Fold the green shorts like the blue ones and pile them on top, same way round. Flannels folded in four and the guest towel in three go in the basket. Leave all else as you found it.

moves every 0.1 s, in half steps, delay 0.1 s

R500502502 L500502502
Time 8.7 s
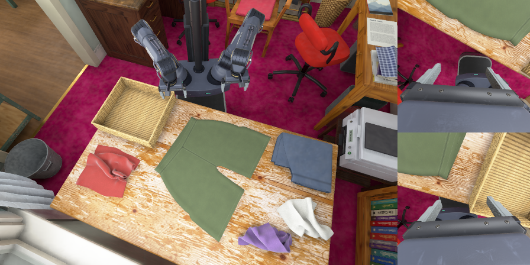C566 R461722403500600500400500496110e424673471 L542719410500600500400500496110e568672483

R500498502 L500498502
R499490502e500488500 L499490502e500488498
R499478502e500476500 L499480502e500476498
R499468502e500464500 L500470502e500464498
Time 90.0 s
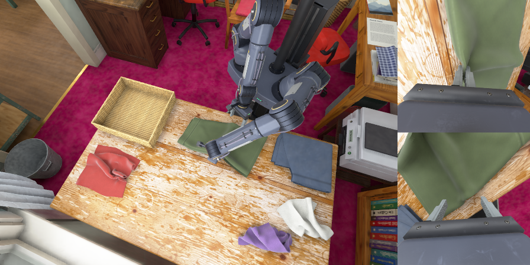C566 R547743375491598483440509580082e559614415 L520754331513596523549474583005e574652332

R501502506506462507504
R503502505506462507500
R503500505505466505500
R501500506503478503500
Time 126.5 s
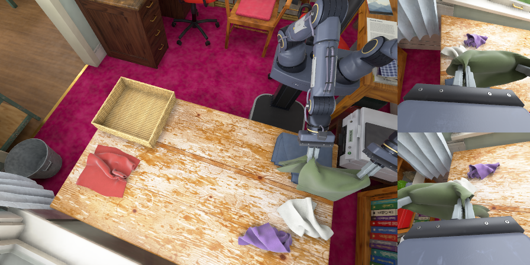C566 R606692299503572431403519515005e609613409 L649692284455572447414481547005e716616374

hold
hold
hold
hold
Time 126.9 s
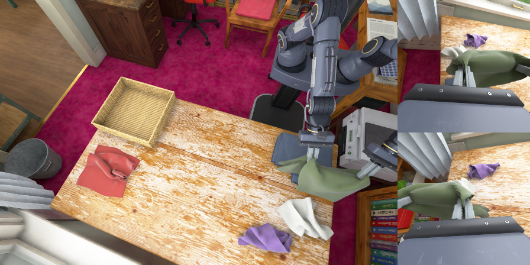C566 R606692299503572431403519515005e609613409 L649692284455572447414481547005e716616374

hold
hold
hold
hold
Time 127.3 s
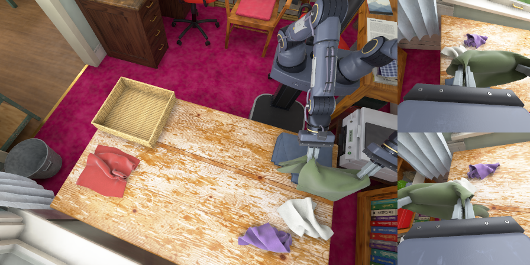C566 R606692299503572431403519515005e609613409 L649692284455572447414481547005e716616374

hold
hold
hold
R494508493494498501500 L496508493494498500500
R489518482491498504500 L492516484490498502500
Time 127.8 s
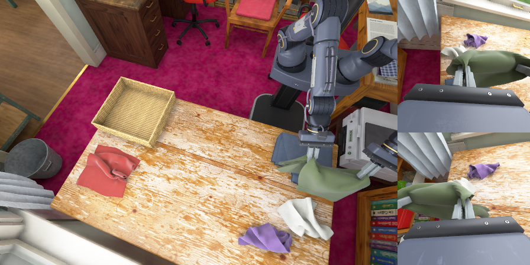C566 R606692299503572431403519515005e609613409 L649692284455572447414481547005e716616374

R489524482489500505500 L490522484488500503500
R493522489489500505500 L495522489488500503500
R498520500488498503500 L500522498488500503500
R500522508492498502500 L501520506490500502500
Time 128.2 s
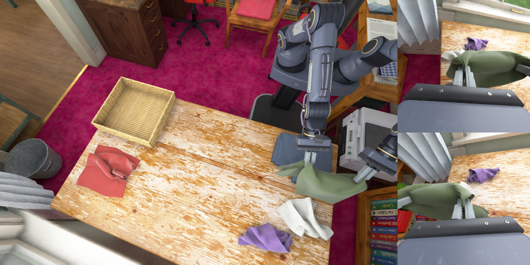C566 R604696295501567426402517514005e607616406 L647696281454567442414483548005e713618371

R504522516494500501500 L506522515494498501500
R505524521495500503500 L507524521496498501500
R506522525 L508522525496500501500
R506520525496500501500 L508520525496500501500
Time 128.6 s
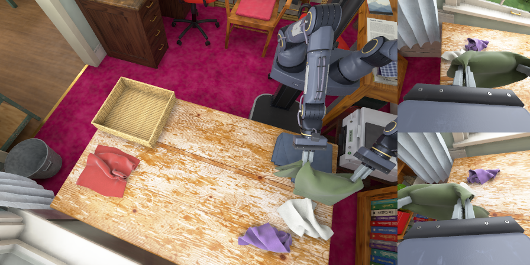C566 R605701297501563422402516512005e605617406 L648701283454564438414484548005e713618371

R509518527496500501500 L509518527496500501500
R507516527496500501500 L509514527496500501500
R509512527496500501500 L509512527496500501500
R507514527497500503500 L509514527496500501500
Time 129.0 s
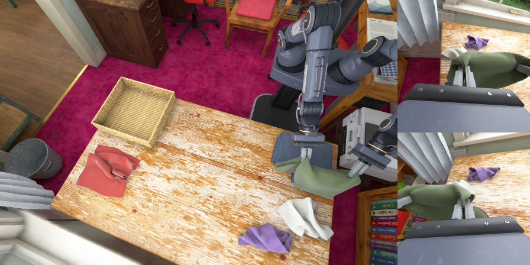C566 R607704303500561421402516512005e604616407 L650704288453562437414485549005e713617372

R508516525497500503500 L508516525496500501500
R508518523 L508516523496500501500
R507518521496500501500 L507518521496500501500
R505520519 L507520519496500501500
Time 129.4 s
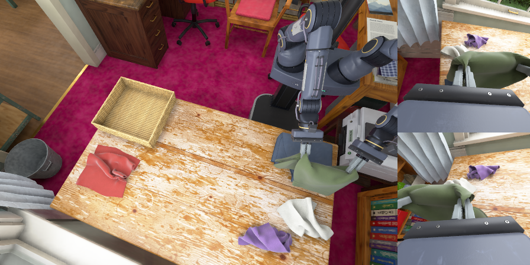C566 R608708307499559420402515512005e605615407 L651708293452560436415485550005e713616373

R504522517496498501500 L506520517496498501500
R504520516 L506520515496498501500
R501512512498500500500 L502514510
hold
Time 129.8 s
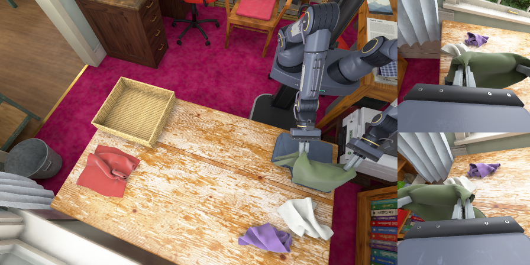C566 R609712311500557418402515511005e603617406 L652712296452558434414485550005e712617372

hold
hold
hold
hold
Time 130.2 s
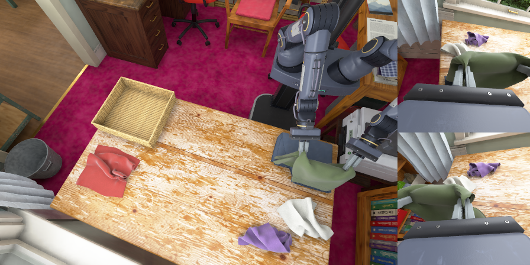C566 R609712311499557418402515511005e603617406 L652712297452557434414485550005e711617372

hold
L502500501
hold
hold
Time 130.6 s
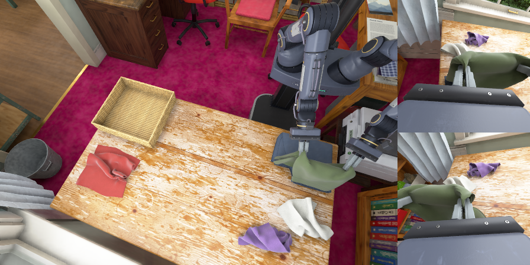C566 R609712311499557418402515511005e603617406 L653712296452557434414485550005e712617372

hold
hold
hold
hold
R498490490499500502500 L498488492
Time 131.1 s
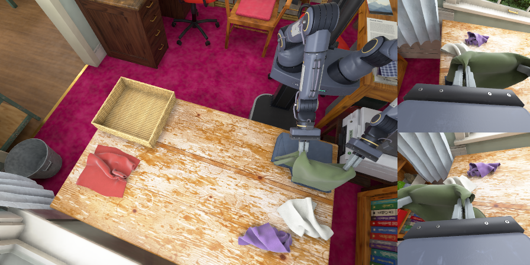C566 R609712311499557418402515511005e603617406 L653712296452557434414485550005e712617372

R495480479 L493478481498502500500
R493484473 L491480473
R491494473 L491492473
R490504478 L492502477
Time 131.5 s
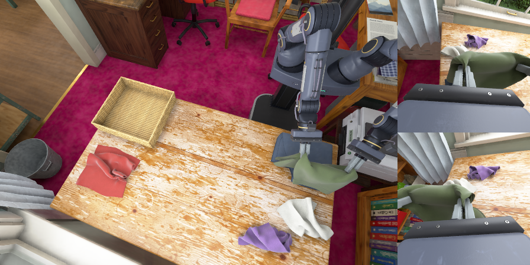C566 R609709307499557418402514511005e604617406 L652709293451557434415485550005e713618372

R494508483 L494508483
R500516498 L500516498
R504520516 L506520515
R509520529 L511520528
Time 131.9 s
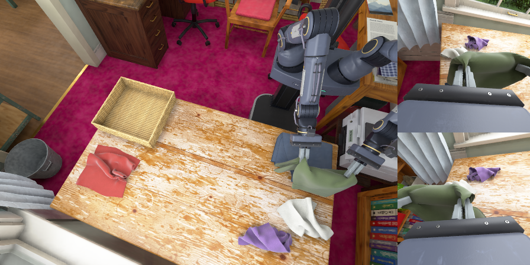C566 R608711303499557418402514512005e604619403 L650711289451557434415485550005e712620369

R511516534 L511516534498500500500
R512512540498500500500 L512510540
R513510544 L515508544
R516508546499500502500e501488512 L518508545498500500500
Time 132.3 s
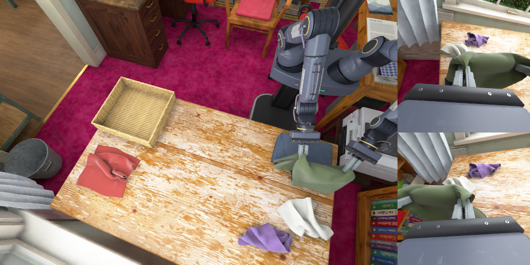C566 R610715310499556417402515512005e604619404 L653714295451556434415486551005e712619370

R516508546499500502500e501488512 L516510548
R514512546498500500500e502492510 L516510546498500500500
R516512546 L515512544
R515514544498500500500 L515516544498498500500
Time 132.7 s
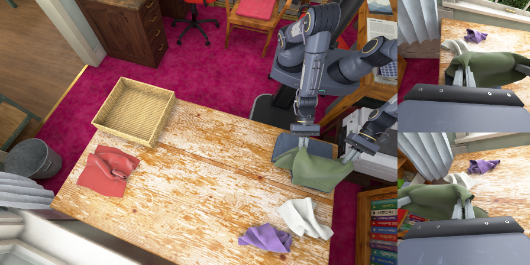C566 R613716319498556417402514512005e604617406 L656716305450555433415486551005e713617373

R513518544 L515518544
R513520544498500500500 L513520544498500500500
R513520542 L513520542
R512522540498500500500 L514522540498500500500
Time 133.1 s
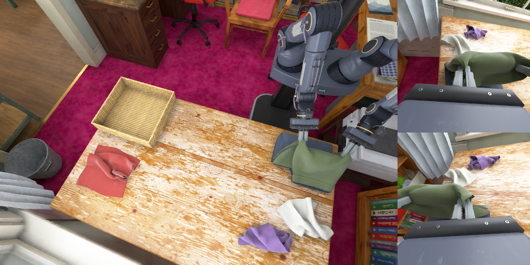C566 R616720328498555416402514512005e606616406 L659719314451555432415486551005e713617373

R512524538 L513522536
R511524536499500502500 L513524536498500499500
R511526534497500503500 L513526534
R510528532 L510528532496500501500
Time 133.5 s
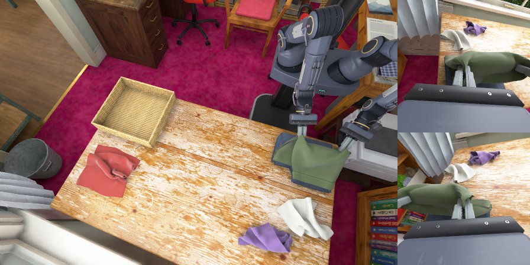C566 R618724336498554416402514512005e607618404 L662724322450554432415486551005e713619371

R509526529 L509526529
R504516517 L505516519e489510490
R502506508
hold
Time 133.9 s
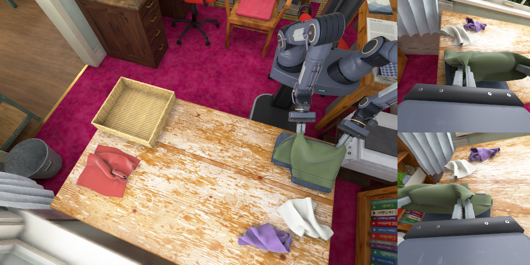C566 R620729341497553415402513511005e609622400 L663729327450553431415486551005e711623367

hold
hold
hold
R501514512498498500500 L502514510
R505528519 L506528517
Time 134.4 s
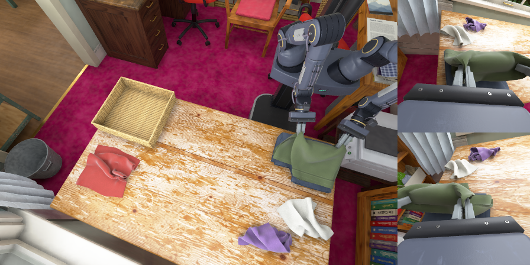C566 R620729341497553415402513511005e609622400 L663729327450553431415487551005e711623367

R505534521 L507534521
R507532521 L507534521
R505532521 L507532521
R505532521 L507532519
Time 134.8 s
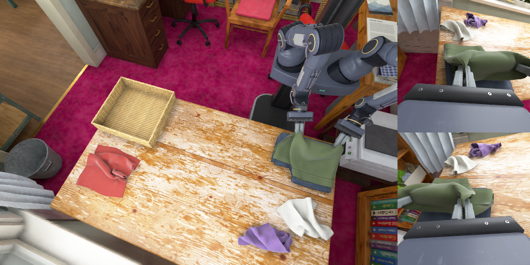C566 R622736345498552415401513511005e611628395 L665736331450553431415486551005e709629362

R505532519 L506532517
R505532519 L506532517
R504532517 L504532517
R506532515 L504532517
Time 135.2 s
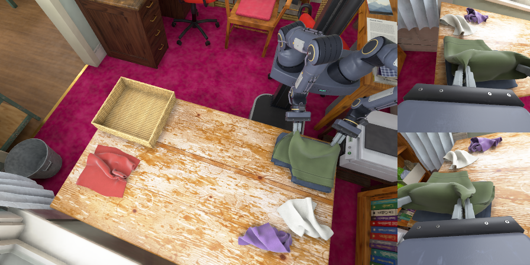C566 R623743349498552415401513511005e612635390 L666742335450553431415486551005e707637357

R506532515 L506532515
R504532516 L505532513
R501534514 L503534514
R503534512 L503534512
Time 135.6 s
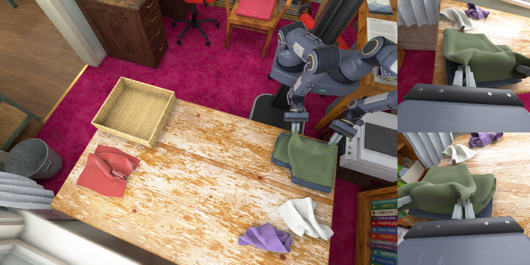C566 R624749352498552415401513511005e614643386 L667749337450553431415486551005e706645352

R503534512 L503534512
R503532512 L502532510
R500522508 L502520508
R500514506502500500500
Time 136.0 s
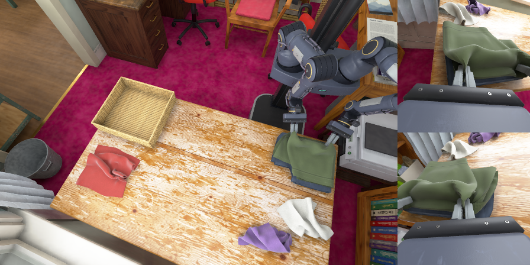C566 R625755353498551414401513510005e616651382 L667755339450552431415486551005e705654349

hold
L500506502
hold
R497510505
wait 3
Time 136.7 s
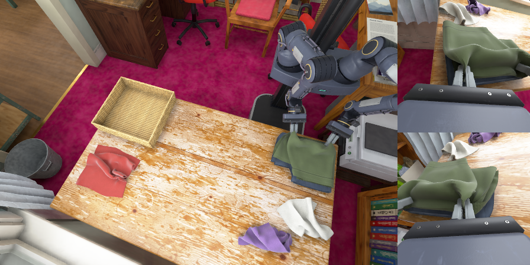C566 R625755353498551414401514510005e615652382 L667755339450552431415486551005e705655349

hold
hold
hold
hold
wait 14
